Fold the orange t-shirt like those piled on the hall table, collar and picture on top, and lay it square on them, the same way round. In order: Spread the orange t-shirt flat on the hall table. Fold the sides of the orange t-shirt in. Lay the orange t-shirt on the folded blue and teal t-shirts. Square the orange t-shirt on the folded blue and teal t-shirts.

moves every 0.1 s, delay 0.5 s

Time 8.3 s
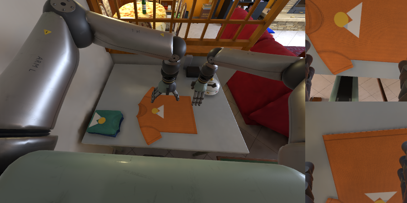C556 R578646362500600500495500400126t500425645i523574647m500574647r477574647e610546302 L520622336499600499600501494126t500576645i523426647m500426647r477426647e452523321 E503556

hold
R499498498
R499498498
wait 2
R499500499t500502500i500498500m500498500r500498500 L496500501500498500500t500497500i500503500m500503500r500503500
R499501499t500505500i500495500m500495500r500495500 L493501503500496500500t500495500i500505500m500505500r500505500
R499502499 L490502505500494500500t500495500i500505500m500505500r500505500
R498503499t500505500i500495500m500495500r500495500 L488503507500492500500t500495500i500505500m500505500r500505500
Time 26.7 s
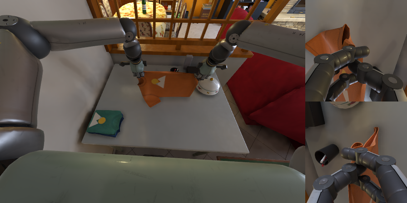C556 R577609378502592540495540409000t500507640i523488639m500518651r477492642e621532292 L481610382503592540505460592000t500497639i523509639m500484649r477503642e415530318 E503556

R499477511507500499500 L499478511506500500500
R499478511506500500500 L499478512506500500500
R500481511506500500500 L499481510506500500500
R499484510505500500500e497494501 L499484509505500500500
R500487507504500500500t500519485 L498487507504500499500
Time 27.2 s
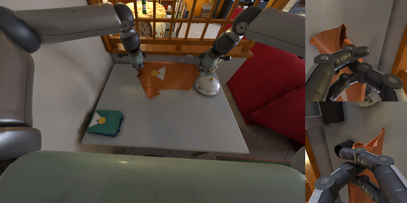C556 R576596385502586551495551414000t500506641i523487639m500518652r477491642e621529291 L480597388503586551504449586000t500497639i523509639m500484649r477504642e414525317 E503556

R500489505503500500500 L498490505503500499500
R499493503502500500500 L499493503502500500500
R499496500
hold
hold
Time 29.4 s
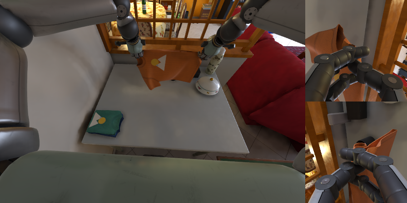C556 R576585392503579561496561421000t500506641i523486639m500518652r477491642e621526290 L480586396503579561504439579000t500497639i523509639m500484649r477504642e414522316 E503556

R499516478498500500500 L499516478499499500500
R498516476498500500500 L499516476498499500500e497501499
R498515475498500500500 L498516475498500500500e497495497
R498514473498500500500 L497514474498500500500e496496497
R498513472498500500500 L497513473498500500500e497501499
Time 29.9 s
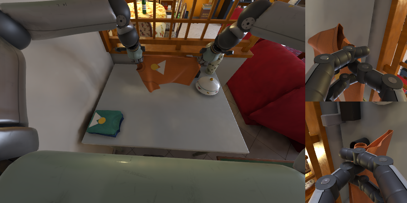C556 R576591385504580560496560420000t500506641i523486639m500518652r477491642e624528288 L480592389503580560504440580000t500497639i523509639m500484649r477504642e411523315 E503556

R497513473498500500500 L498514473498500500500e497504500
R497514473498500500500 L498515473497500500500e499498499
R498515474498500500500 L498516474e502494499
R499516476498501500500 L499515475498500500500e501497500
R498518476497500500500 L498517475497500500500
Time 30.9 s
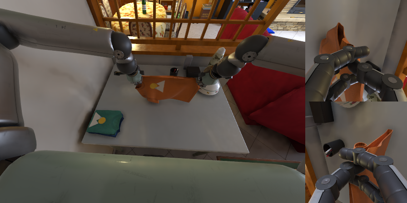C556 R574609359504584554496554416000t500506642i523486639m500518652r477491642e631535280 L478610362503584554504446584000t500497639i523509639m500484649r477505641e409522314 E503556

R498520478497500500500e501505499 L498521478498500500500
R498520478498500500500 L498521479498500500500
R498521478498500500500 L498521478497500500500
R498520478498500500500 L498520478
R498520478498500500500 L498520478498500500500e508511505
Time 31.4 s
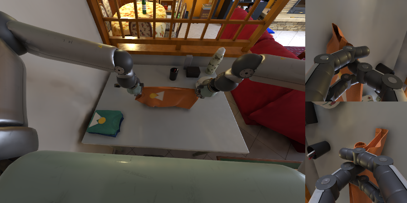C556 R573621347503587550495550414000t500507641i523486639m500518652r477491642e634539277 L478622350503587550504450587000t500497639i523509639m500484649r477506641e410528316 E503556

R498520478497500500500 L498521478497500500500e509511505
R498519479 L498520479
R498519479498500500500 L498519479498500500500
R499516482498501500500 L498516482498500500500
R499514484498501500500 L498515484498500500500
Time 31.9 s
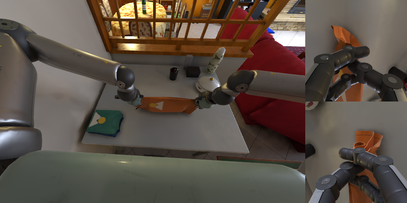C556 R572632335503589546495547412000t500506642i523486639m500518652r477491642e635544276 L477633339503589546504454588000t500497639i523509639m500484649r477506641e413534319 E503556

R498512486 L499513486
R498510488499500500500 L499511488499500500500
R499507491 L498507491499500500500
R499505493499500500500 L499505493499500500500t500485490m500527489
L499502496
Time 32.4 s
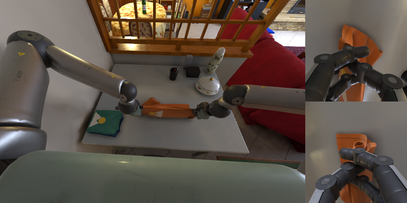C556 R572642326503590543495543410000t500506641i523486639m500518652r477491642e636549275 L476643329502590543504457590000t500497639i523509639m500484649r477506641e415540321 E503556

hold
R499499499 Li500501500
Lt500485489
hold
hold
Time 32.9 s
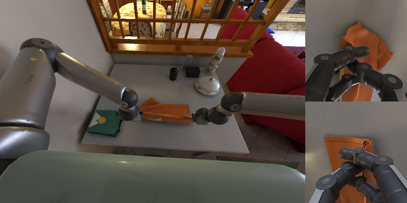C556 R571648320503591541495541409000t500506641i523486639m500518652r477486639e636552275 L476649324502591541504459591000t500496639i523509639m500484649r477508640e417545322 E503556

hold
hold
hold
hold
L499500498
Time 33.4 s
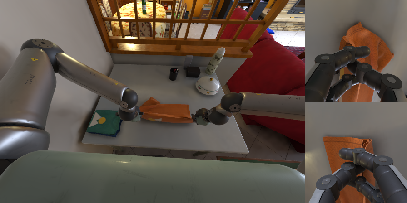C556 R571648320503591541495541409000t500507641i523486639m500519652r477486639e636552274 L476649324502591541504459591000t500496639i523510639m500484649r477508640e417545322 E503556

R499501497 L499502497
R499503495 L499504494499500500500
R499506491499500500500 L499506491
R499508488 L499509489499500500500
R499510486498499501500 L499511487498500500500
R498511485498499501500 L498512485
R499511484498500500500e499503500 L498512484498500500500
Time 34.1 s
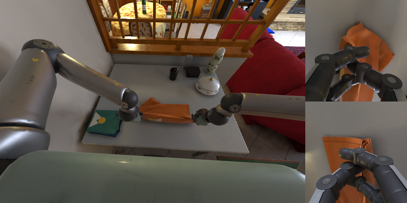C556 R571649319503591541495541409000t500506641i523486639m500519652r477486639e636552274 L476650323502591540504460591000t500496639i523510639m500484649r477508640e418546322 E503556

R499511484498500500500 L498512484
R498511485 L498512485498500500500
R498512484498500500500 L499512484
R498511483498500500500 L499512484498500500500e508509500
R499510484498500500500 L498512484498500500500e507508500
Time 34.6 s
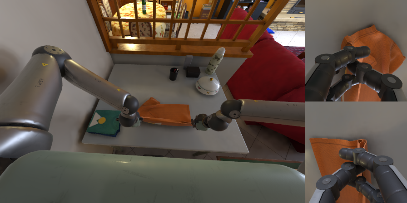C556 R571655312502593537495537407000t500506641i523486639m500519652r477486639e637555272 L475656316502593537505462593000t500496639i523510639m500484649r477508640e420551323 E503556

R499511484498500501500 L498512484498500500500e505511499
R498511483498500501500 L499511483498500500500e504514499
R498511483498499500500 L498511483498500500500
R498510484498499500500 L498511484498500500500
R499509486498500500500 L498510485498500500500
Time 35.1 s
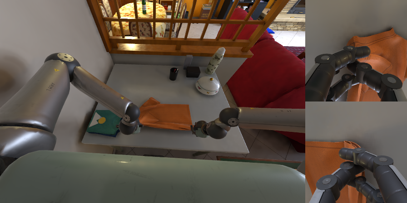C556 R570661304502594534495534406000t500506641i523486639m500519652r477486639e637559271 L475663308502594534505466594000t500496639i523510639m500484649r477508640e423557323 E503556

R499508487e501510491 L499508487498500500500
R499506490499500500500 L499506490
R499504492 L499504492499500500500
L499502495
hold
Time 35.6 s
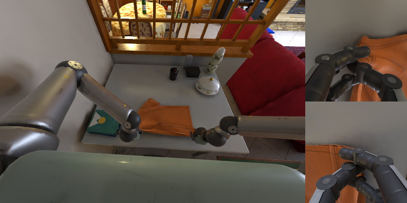C556 R570667295501595530495530405000t500507641i523486639m500519653r477486639e638562268 L474669299502595531505469595000t500496639i523510639m500484649r477508640e426565322 E503556

hold
hold
hold
hold
R499500498t500518486m500467486r500501500 Lt500485490
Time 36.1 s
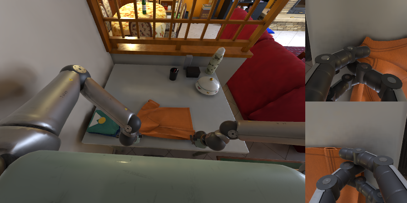C556 R570670292501596529495529404000t500506641i523486639m500519652r477486639e639565265 L474672296502596529505471596000t500496639i523510639m500484649r477508640e427567322 E503556

R499500497500501499500t500512492i500503502m500468487r500504502 L499500498t500491494i500496502m500523491r500498502
R500500496t500497499i500513505m500479491r500513505 L499500496t500505502i500486505m500513495r500488505
R499499496t500492502i500515507m500482494r500514507 L499500495t500512506i500484507m500510497r500486506
R499499495t500487504i500516506m500486494r500515506 L499499495t500517506i500484505m500506497r500485505
R499499494i500507503m500483493r500507503 L499499494t500515506i500492503m500508496r500492503
R499499494499500500500t500477504i500495499m500481493r500495499 L499499494499500500500t500515504i500493501m500503497r500493501
R499499495498500500500t500482498i500490497m500481493r500491497 L499499495t500505501i500498500m500500499r500497500
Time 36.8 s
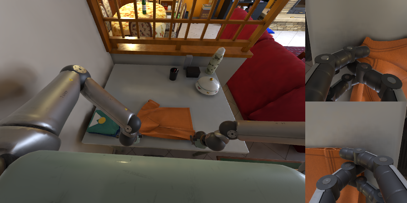C556 R570670292502596529495529405000t500505642i523490641m500518652r477490641e638565266 L474672296502596529505471596000t500497639i523505641m500484649r477505642e427568322 E503556

R499499495498500500500t500485497i500500499m500496497r500500499 L499499495498500500500t500503500i500495500m500495501r500495500
R499499495498500500500t500489497i500517501m500519501r500520502 L499499495497501500500t500504499i500493500m500492501r500493500
R499498495498500500500t500490499i500531502m500527502r500528502 L499498495t500507499i500490500m500489501r500490500
R499496496498500500500t500492500i500525502m500529502r500522501 L499497495498500500500t500510499i500489500m500488500r500489500
R499494497498500500500i500519501r500518501 L499495496498500501500t500511500i500488500m500488500r500488500
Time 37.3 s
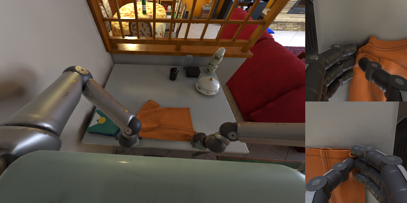C556 R570670289502596528495528404000t500483647i523498645m500499646r477497645e638565266 L474672293502596528505472596007t500515646i523490646m500491646r477490646e428568322 E503556

R499492497497500500500r500511500 L499492497497500501500t500511500i500489500m500489500r500490500
R500488498496500500500r500507500 L500488498497500500500i500493500m500493500r500493500
R500483499496500500500 L501483499496500500500
R500479501496500500500 L501479501495500500500
R500476505495500500500 L501476504495500500500
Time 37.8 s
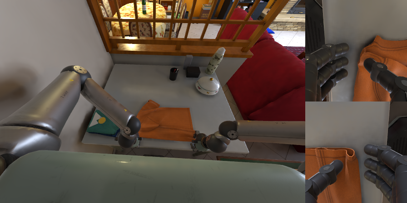C556 R570669287501597524495524403039t500470645i523525647m500526647r477523646e638565267 L474670291501597524506476597029t500524645i523477646m500477647r477477646e427567322 E503556

R502475509495500500500 L501475508496499500500e489472501
R502474512496500500500 L502474512496500500500
R502477513497500500500 L503477513496500500500
R502482512497500500500 L502482512
R501490507 L501490507499500500500
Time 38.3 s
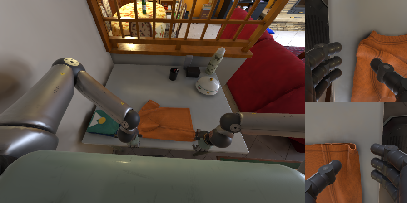C556 R570659288501599516494516401044t500469645i523530647m500530647r477530646e637559270 L474661292501599516506484599044t500531645i523470646m500470647r477470646e423558323 E503556

hold
L500499499
hold
hold
hold
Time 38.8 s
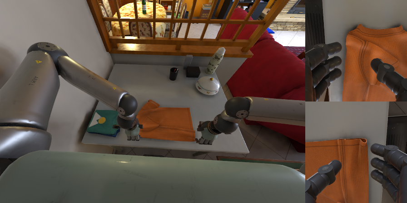C556 R572648294500599510494510401044t500468645i523530647m500530647r477530646e638552271 L476650298500599511505489599044t500532645i523470646m500470647r477470646e418547322 E503556

L499500499
L499501500
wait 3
R499499503t500503500i500496500m500496500r500497500 L500499503t500499500i500501500m500501500r500501500
R499499508i500498500m500498500r500498500 L502499509
R499499512499500500500t500513497i500493499m500493499r500493499e495495508 L504499515499500500500
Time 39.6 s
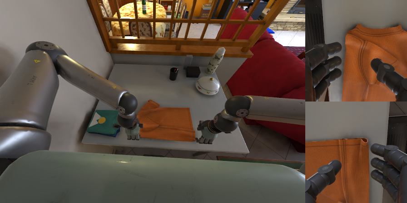C556 R571649294500599510494510401044t500468645i523530647m500530647r477530646e638552271 L476650298500599510506490599044t500532645i523470646m500470647r477470646e418547322 E503556

R499500516t500502500i500499500m500498500r500498500 L505500520
R499500522499500499500t500506498i500495499m500496499r500496499 L506500525499500500500
R499501525498500500500t500496501i500501500m500501500r500501500 L507500529498500500500
R499501525 L508499532
R499502525499500500500 L509499532499500500500e503497501
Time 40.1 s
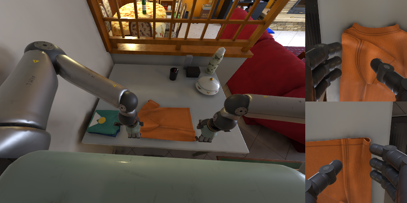C556 R571649297500600510494510401037t500472644i523527647m500527646r477527646e637551273 L477650302500600510506490599043t500531645i523471646m500471647r477471646e417546322 E503556

R499502525499500500500t500498501r500501501 L509500531499500500500e506496502
R499502525499500500500 L509500530499500499500e508498502
R498503525498500500500 L508500531499500499500
R498503525 L508501531498500500500
R498503525499500500500 L509501531
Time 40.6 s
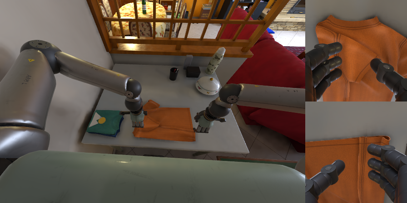C556 R571650310500600507494507400035t500473644i523526646m500526646r477526646e633551279 L482651318500600507506493600042t500531645i523471646m500471647r477471646e417545322 E503556

R499504525499500500500 L509502531499500500500
R499506526 L509504532
R499508526499500499500e484502517 L509506532499500500500
R498510526e482502519 L509508533
R498511525499500500500 L509510533e525509504
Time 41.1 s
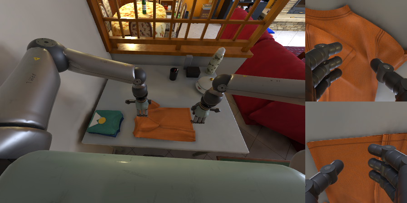C556 R571652323500600504494504400036t500472645i523526646m500526646r477527647e629551285 L487652334500600504505496600042t500531645i523471646m500471647r477471646e421545323 E503556

R498512521 L507513528499500500500e526511503
R498512518500500500500 L507513525e525511501
R499516510 L505516517e520515500
R499513508500500500500 L503514511e516512500
R499510504 L500513506
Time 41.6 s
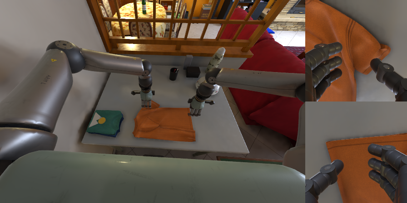C556 R571657339501600500494501400036t500472645i523526646m500526646r477527647e619552295 L493656354500600501505499600042t500531645i523471646m500471647r477471646e433548325 E503556

R499508501 L499510503
R499504500 L499505500
L499501499
hold
L499499499
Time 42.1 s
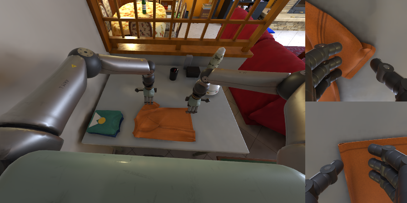C556 R570665346500600499495499400036t500472645i523526646m500526646r477527647e614556299 L495664363500600500506500600042t500531645i523471646m500471647r477471646e443554325 E503556

R499499499
R499501499 L500502498
R499504498 L501505498499499500500
R499506498 L501507498
R499507498 L501508497
R499507497 L502509497
R499507497 L502508497
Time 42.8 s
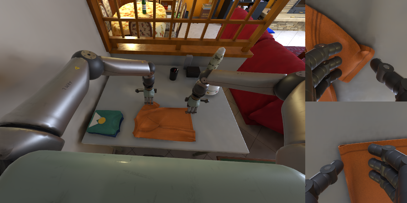C556 R570666346500600500494500400036t500472645i523526646m500526646r477527647e613557300 L496666364500600501506499600042t500531645i523471646m500471647r477471646e444556325 E503556

R500506498 L501507497
R500504498 L500506497
R499502498 L500503498
hold
hold
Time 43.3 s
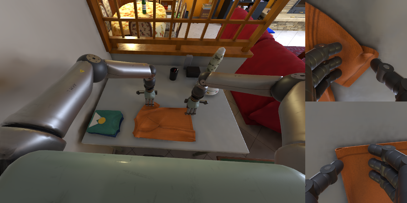C556 R570671345500600500495500400036t500472645i523526646m500526646r477527647e613559300 L497671363500600500505500600042t500531645i523471646m500471647r477471646e446559324 E503556

hold
hold
hold
L499498499
hold
L499498499
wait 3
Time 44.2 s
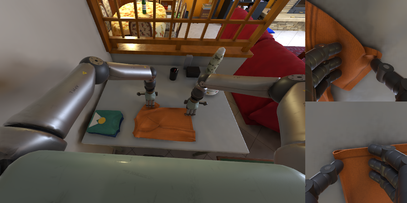C556 R570672345500600500495500400036t500472645i523526646m500526646r477527647e612560300 L497673362500600500505500600042t500531645i523471646m500471647r477471646e447560324 E503556

R499500499 L499501499
R499501499 L499502499
R500502499 L499503498
R500503499 L499503499
R499502499 L499502499
R499502499 L499502499
L499503499
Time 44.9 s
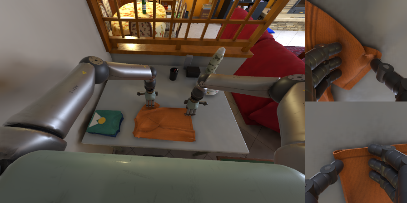C556 R570672345500600500495500400036t500472645i523526646m500526646r477527647e612560300 L497673363500600500505500600042t500531645i523471646m500471647r477471646e447561324 E503556

R499502499m500501501 L499503499
L499504499
Ri500501501 L499503499
hold
R499503499501500500500
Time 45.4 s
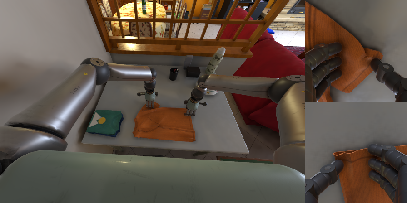C556 R570673345500600500495500400036t500472645i523526646m500526646r477526647e612561300 L497675363500600500505500600042t500531645i523471646m500471647r477471646e448562324 E503556

Rm500502501
Ri500502501
Li500500501
hold
Lt500498500i500501500m500501500r500501500
R499503499m500503500 L499503498t500496499i500502500m500502500r500502500
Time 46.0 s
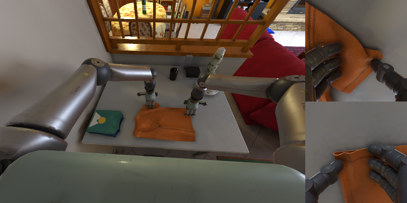C556 R570673346500600500495500400036t500472645i523526647m500526646r477526646e612561301 L497675363500600499505501600042t500531645i523471646m500471646r477471646e448562324 E503556

R499502499t500502500i500499500m500500501r500499500 L499503497t500488497i500506499m500506499r500506499
R499502498t500504499i500498500m500498500r500498500 L499502496t500478492i500512497m500512497r500512497
R499502497t500510497i500495499m500494499r500495499 L499502496t500471488i500517496m500516496r500516496
R499502497t500519493i500490497m500490497r500490497 L499502497t500476490i500515496m500515496r500515496
R499502497t500526489i500485496m500485496r500485496 L499501497t500487496i500510498m500510498r500510498
R499501497t500523490i500486496m500486496r500486496 L499500497t500498502i500505500m500505500r500505500
R499500497t500515494i500489498m500489498r500489498 L499501496t500502504i500501502m500504501r500501502
R499500497t500506499 L499502496t500505504i500498502m500502501r500498502
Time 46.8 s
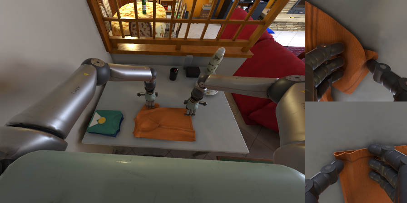C556 R570673345500600500495500400033t500474645i523525646m500525646r477525646e612561300 L497675362500600499505501600020t500517641i523479645m500479645r477479645e447562324 E503556

R499501496t500501501i500498501m500493499r500499501 L499502496t500510506i500495503m500499502r500495503
R499502496t500499503i500501502m500494500r500501502 L499503496t500513506i500493503m500496502r500493503
R499503496t500499503i500502502m500495500 L499503495t500509505i500495503m500496503r500496503
R499503496i500501501 Lt500507503r500496502
R499503495t500503500i500499500m500495499r500498500 L498504495t500504503i500498502m500498502r500498502
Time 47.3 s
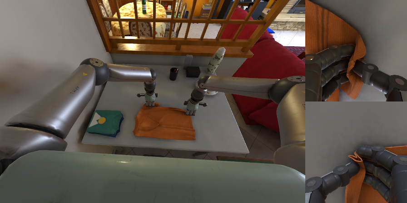C556 R570674344500600500495500400000t500497637i523508642m500514644r477509642e613561299 L497675361500600500505500600000t500504638i523490643m500487644r477490643e446562324 E503556

R500503495t500505499i500498500m500494499 L498504495t500501501i500499501m500499501r500499501
R500503495t500508497i500496499m500492498r500496499 L499503495t500492497i500503499m500503499r500504499
R500503495t500516491i500491497m500487495r500492497 L499503495t500481491i500509497m500509497r500509497
R500503495t500519489i500490496m500485494r500490496 L499503495t500474485i500513494m500513494r500513494
R500502495t500519489m500484494 Lt500478487m500512495r500511495
